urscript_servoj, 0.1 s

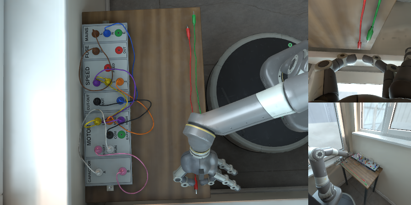R joints -42 10 -44 120 41 61 149, 551 171 53, 24 57 -79, -92 39 0, 14, tips 0 -20 158, 30 125 157, 0 17 160, -30 124 157. Torso joints 507. Base. Camera 614 12 1373, -4 -11 -99, -90 43 -1
servoj([-0.7361, 0.1780, -0.7613, 2.0970, 0.7158, 1.0608, 2.6065])
rq_move(231)
set_thumb([0.000, -0.020, 0.158])
set_index([0.030, 0.125, 0.157])
set_middle([0.000, 0.017, 0.160])
set_ring([-0.030, 0.124, 0.157])
set_torso([0.507])
set_base([0.000, 0.000, 0.0000])

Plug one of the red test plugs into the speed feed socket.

servoj([-0.7283, 0.1945, -0.7556, 2.1047, 0.7412, 1.0543, 2.5827])
rq_move(232)
